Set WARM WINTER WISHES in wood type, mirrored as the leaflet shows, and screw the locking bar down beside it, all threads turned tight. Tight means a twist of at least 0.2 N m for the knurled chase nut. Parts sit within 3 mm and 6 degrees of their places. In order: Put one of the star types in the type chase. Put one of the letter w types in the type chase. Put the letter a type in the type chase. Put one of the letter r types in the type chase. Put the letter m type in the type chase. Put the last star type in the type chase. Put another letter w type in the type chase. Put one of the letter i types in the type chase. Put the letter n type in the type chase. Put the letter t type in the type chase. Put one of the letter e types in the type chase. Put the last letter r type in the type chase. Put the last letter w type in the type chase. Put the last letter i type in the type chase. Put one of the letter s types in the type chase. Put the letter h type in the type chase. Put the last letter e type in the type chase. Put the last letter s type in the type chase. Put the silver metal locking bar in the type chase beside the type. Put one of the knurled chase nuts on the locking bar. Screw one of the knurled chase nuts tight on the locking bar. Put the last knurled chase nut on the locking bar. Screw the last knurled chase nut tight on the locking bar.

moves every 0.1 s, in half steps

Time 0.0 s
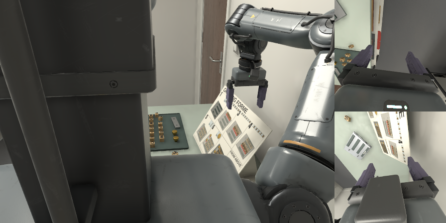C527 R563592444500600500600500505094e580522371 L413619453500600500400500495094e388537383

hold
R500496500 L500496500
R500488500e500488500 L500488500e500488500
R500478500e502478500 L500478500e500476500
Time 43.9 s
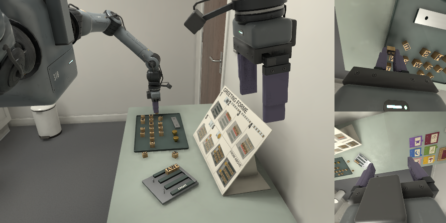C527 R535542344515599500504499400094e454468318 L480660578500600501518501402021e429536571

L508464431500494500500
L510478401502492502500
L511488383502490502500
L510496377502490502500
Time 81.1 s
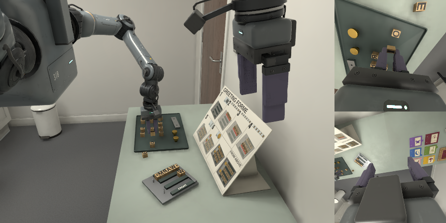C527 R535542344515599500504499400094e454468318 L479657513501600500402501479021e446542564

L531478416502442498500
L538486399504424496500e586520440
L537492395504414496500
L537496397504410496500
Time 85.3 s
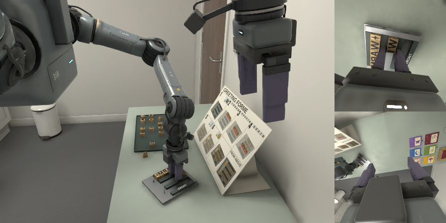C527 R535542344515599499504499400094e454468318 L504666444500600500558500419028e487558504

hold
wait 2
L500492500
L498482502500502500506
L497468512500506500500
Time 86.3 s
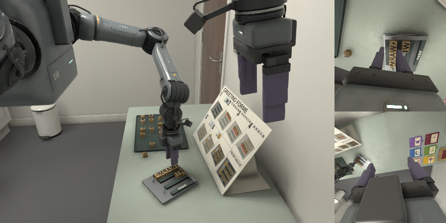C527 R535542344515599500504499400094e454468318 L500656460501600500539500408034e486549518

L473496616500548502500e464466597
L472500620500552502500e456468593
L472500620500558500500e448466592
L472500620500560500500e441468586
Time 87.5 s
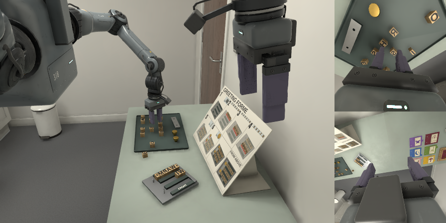C527 R535542344515599500504499400094e454468318 L481656540500600500417500444034e437536569

L472500620502558500500
L475500612500552500500
L477502604500544500500
L480508589500534500500
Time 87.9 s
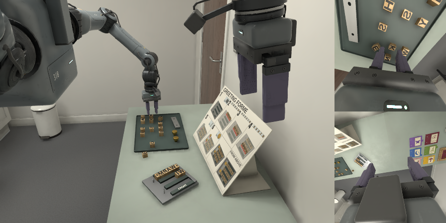C527 R535542344515599500504499400094e454468318 L475657565500600500402500478034e424534572

L483512573500526500500
L489518551500520500500
L494522532502514500500
L497522516502508500500
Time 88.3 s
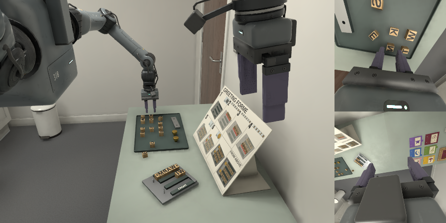C527 R535542344515599499504499400094e454468318 L473661575500600500400500492034e423535572

L498518506500504500500
L498512502
L500506500
hold
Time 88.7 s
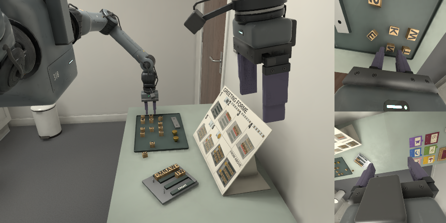C527 R535542344515599499504499400094e454468318 L473663576500600500400500493034e425536572

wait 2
L502506500
L502514500
L500520500
L500520502500500500481
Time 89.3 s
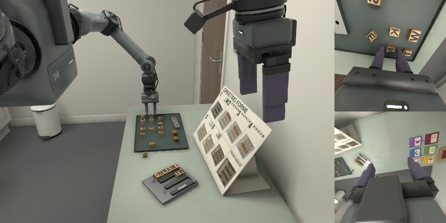C527 R535542344515599499504499400094e454468318 L473666576500600500400500493034e427537571

L500516500
L500510500
hold
hold
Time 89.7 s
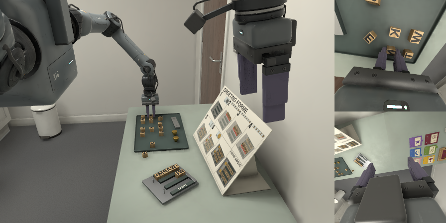C527 R535542344515599499504499400094e454468318 L473668576500600500400500493022e428538571

hold
hold
L500500500500500500491
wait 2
L500490500
L500478500
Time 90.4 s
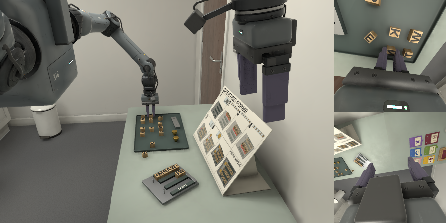C527 R535542344515599499504499400094e454468318 L473667576500600500400500493021e428538571

L502460498500498498500
L503448488500494500500
L507452459500484500500
L517466427500474498500
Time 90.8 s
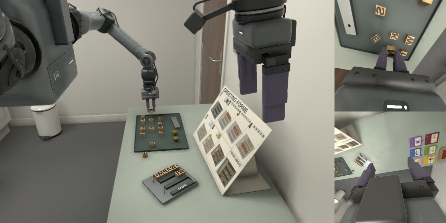C527 R535542344515599500504499400094e454468318 L474657569501600500401501484021e422534573

L522480398500464498500e520492499
L526490382502454498500e540498493
L528496376502448498500e551510489
L524500374500444498500e565514482
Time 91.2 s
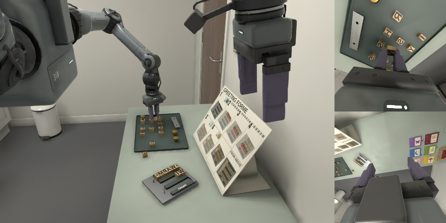C527 R535542344515599499504499400094e454468318 L480654543502600502413503450021e429535571

L526498376502440496500e575518475
L528496376502436496500e586522464
L526498374502436498500e597526452
L526498376504434498500e602530439
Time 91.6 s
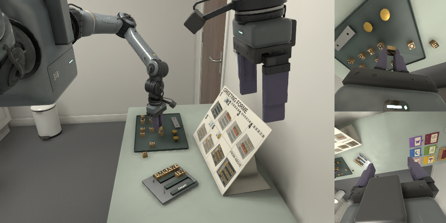C527 R535542344515599499504499400094e454468318 L486654515503600505446506416021e448539563

L526498376504432498500e602534427
L524498376504434500500e599534415
L526496376504434500500e592534404
L526498376504434500500e583534394
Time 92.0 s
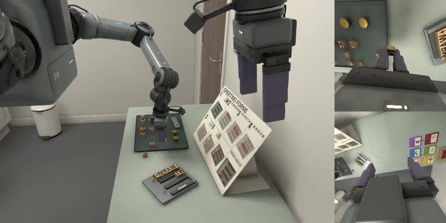C527 R535542344515599499504499400094e454468318 L492653487501600509494509401021e470547545

L524498376504438500500e577524385
L524498376504442500500e576498373
L524496378504446500500e564488374
L523498384502452500500e548488379
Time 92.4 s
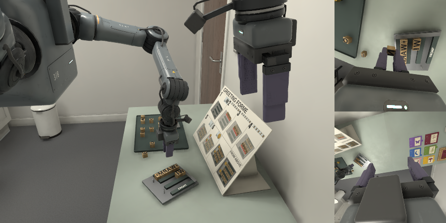C527 R535542344515599499504499400094e454468318 L497653460496599512536512408021e486549517

L518504401502460502500e530496398
L517508419502470502500e515510415
L512516441500478500500
L507522459500486498500
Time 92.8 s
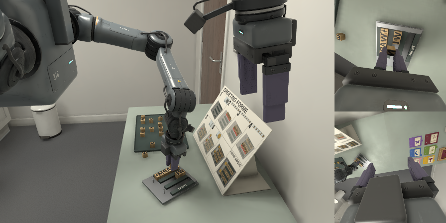C527 R535542344515599499504499400094e454468318 L500655445492599512554514417021e490550498

L505522480500492500500
L501518492500496500500
L502512500
L500508500
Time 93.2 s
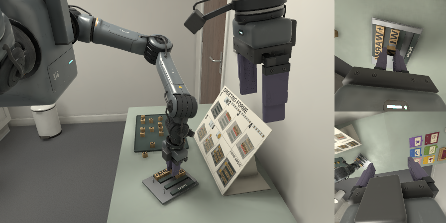C527 R535542344515599499504499400094e454468318 L501659442492599512557514419021e490553494

hold
hold
hold
L500510500500498500500
L500518502
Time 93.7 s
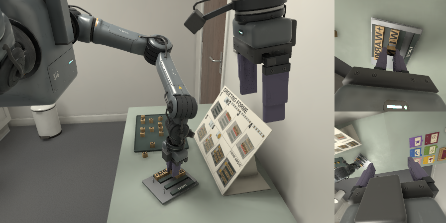C527 R535542344515599499504499400094e454468318 L501660442492599511558514419021e489554494

L500520500
L502518500
L502512498
L502506496498500498500
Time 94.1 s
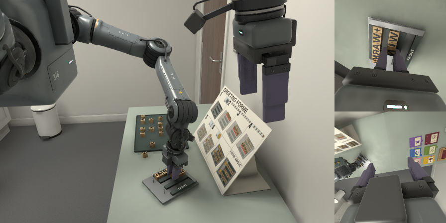C527 R535542344515599499504499400094e454468318 L501664442492599511558514420021e489556493

L502506498494500494500
L500508502487500491500
L500510504485500491500
L502508504485500491500
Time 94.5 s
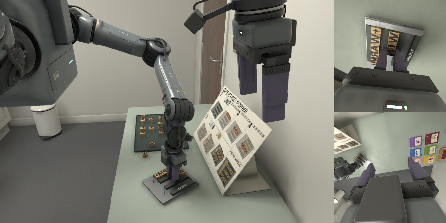C527 R535542344515599500504499400094e454468318 L501666442498600504558504419021e488557500

hold
L500502502
hold
hold
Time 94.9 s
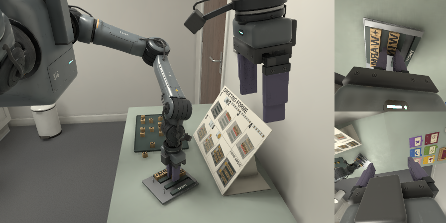C527 R535542344515599500504499400094e454468318 L501666442500600500558500419021e487557503

L500500500500500500510
L500500500500500500507
hold
hold
hold
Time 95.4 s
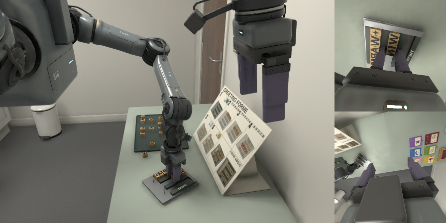C527 R535542344515599499504499400094e454468318 L501666442500600500558500419029e487557503

hold
hold
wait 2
L500492500
L498480502500500500506
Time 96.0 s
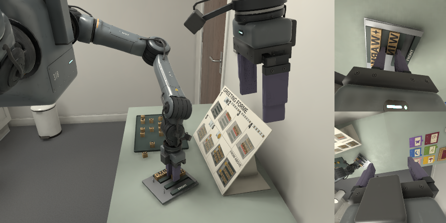C527 R535542344515599499504499400094e454468318 L501665442500600500558500419028e487557503

L497466512500498500500
L492458529500494500500
L482464561500488500500
L472478592500484500500e478476592
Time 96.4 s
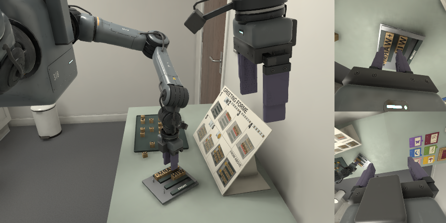C527 R535542344515599500504499400094e454468318 L498657452501600500564500423034e486552513

L467490610500480500500
L465498616500478502500
L464502619500476502500
L462500619500474500500
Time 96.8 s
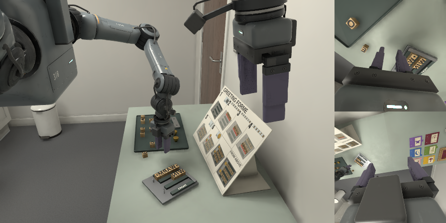C527 R535542344515599500504499400094e454468318 L491656478500600500576500435034e476549536

L464500619500472500500e426478595
L464502619500470500500e421472587
L466500618500470500500e409478582
L464500619500470500500e403478574
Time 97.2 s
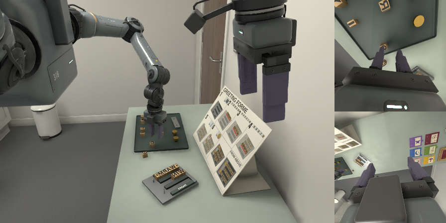C527 R535542344515599500504499400094e454468318 L483656502500600500588500452034e457544557

L464500619500470500500
L464500619500470500500
L464500619500470500500
L466500618500472500500
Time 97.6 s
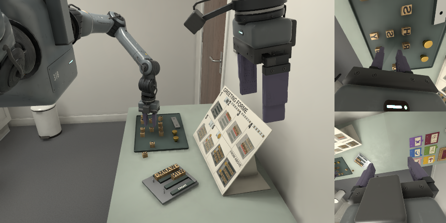C527 R535542344515599500504499400094e454468318 L474656532500600500597500476034e435539569

L466500618500474500500
L464500619500474500500
L463500617500476500500
L467502610500478500500
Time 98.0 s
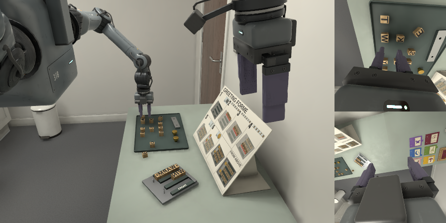C527 R535542344515599500504499400094e454468318 L466656558500600500600500495034e417534573

L472506594500482500500
L477512576502486500500
L484518555502490500500
L488524537500494500500
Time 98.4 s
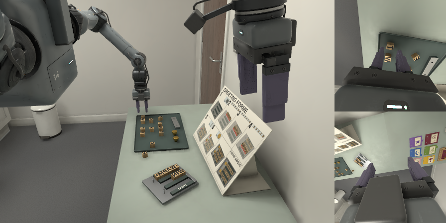C527 R535542344515599500504499400094e454468318 L461660574500600500600500505034e412533574

L495522518
L500518506500498500500
L500512500
L500506500
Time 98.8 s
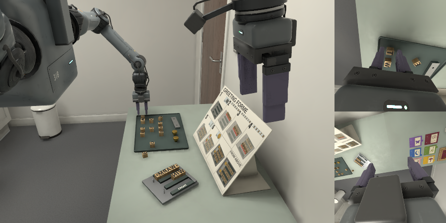C527 R535542344515599499504499400094e454468318 L461663575500600500600500507034e414535573

hold
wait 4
L502500500
hold
hold
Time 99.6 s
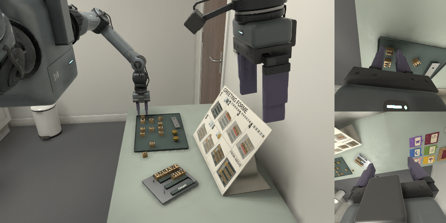C527 R535542344515599499504499400094e454468318 L461663575500600500600500507034e415535573

hold
L500506500
L502512500
L500518500
L500520502500500500481
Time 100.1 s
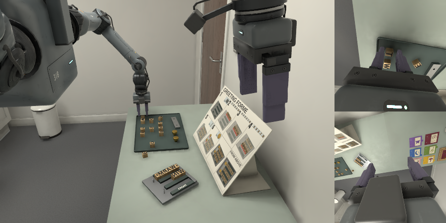C527 R535542344515599499504499400094e454468318 L461666575500600500600500507034e416536573

L500516502e520504499
L502510500
hold
hold
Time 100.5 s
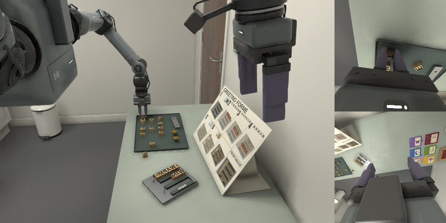C527 R535542344515599499504499400094e454468318 L462668575500600500600500507021e419536573

hold
L498502500502500500491
hold
hold
L498494500
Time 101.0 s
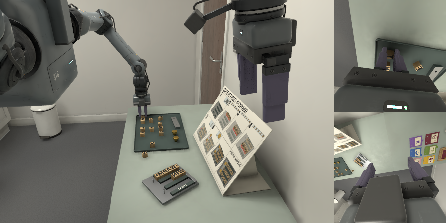C527 R535542344515599499504499400094e454468318 L462668575501600500600499507021e419536573

L498482498
L500462496500504500500
L501448492500510500500
L508452467498526500500
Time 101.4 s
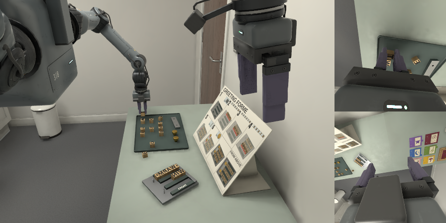C527 R535542344515599500504499400094e454468318 L462660574501600501600499503021e413533573

L518464437498544500500
L526480406500564498500
L531490390500580498500
L530496382498590498500
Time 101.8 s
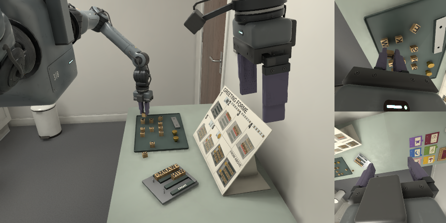C527 R535542344515599499504499400094e454468318 L467655555502600499590498457021e415533573

L531496384498596498500
L529498388498598498500e569514488
L529498392496598498500e577510483
L527496396496598498500
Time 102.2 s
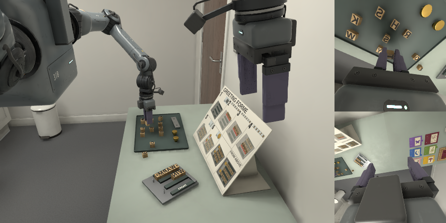C527 R535542344515599499504499400094e454468318 L474654530501600496536496407021e430536571

L524498398496598498500
L524498400496598500500
L526498400496600502500e601508449
L526498400496600502500
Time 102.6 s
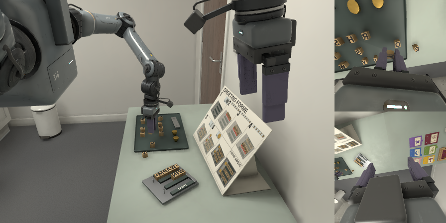C527 R535542344515599499504499400094e454468318 L479654507497600494461493408021e450539562

L524498404498598502500
L524496402498598502500
L526496402498598502500
L526498400498600504500e591498394
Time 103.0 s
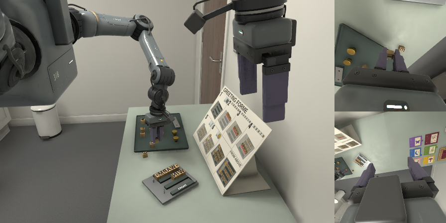C527 R535542344515599499504499400094e454468318 L484653488492600496412491453021e472541545

L527498396498598504500e585494382
L529496392500598502500e574494373
L529498392500594502500e562490368
L528498398500584504500e546494371
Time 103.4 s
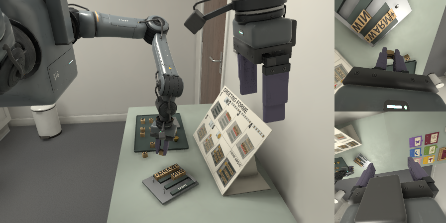C527 R535542344515599499504499400094e454468318 L491653462489599504407488534021e488539517

L526498408502572502500e530494382
L521506420500556500500
L518512435500544500500
L513516453500532500500
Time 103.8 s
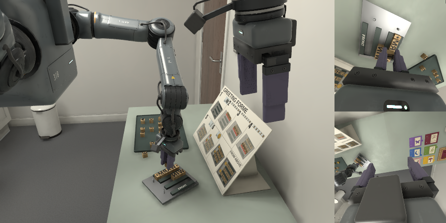C527 R535542344515599499504499400094e454468318 L496654444491599510432487572021e493539494

L508520467500524500500
L505522484500514500500
L504518494500508500500
L500512500
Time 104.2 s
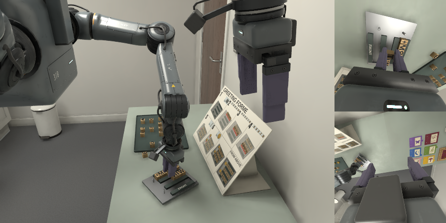C527 R535542344515599499504499400094e454468318 L497658439492599511442486580021e493541487

L500506500
L500502500
hold
hold
hold
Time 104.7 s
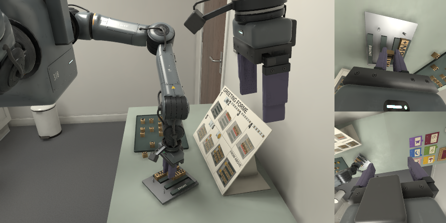C527 R535542344515599499504499400094e454468318 L497659439492599511442486581021e493542486

L500510502
L500520502
L500520500
L502516498
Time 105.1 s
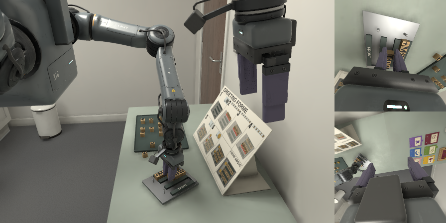C527 R535542344515599499504499400094e454468318 L497662439492599511442486581021e492544486

L502512498
L502506496
L502506498494500494500
L500508500487500491500
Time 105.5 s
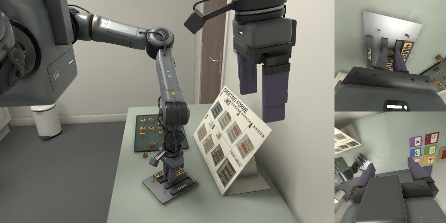C527 R535542344515599499504499400094e454468318 L497664439494599510442489581021e492545486

L500510502483500489500
L500508502485500491500
L500504502
hold
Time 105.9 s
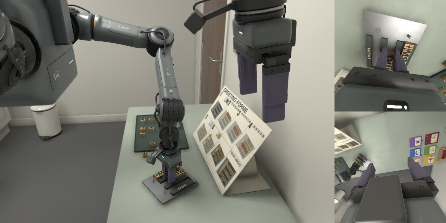C527 R535542344515599500504499400094e454468318 L498666439500600500442500581021e492546494

L500500500
hold
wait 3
L498500500
hold
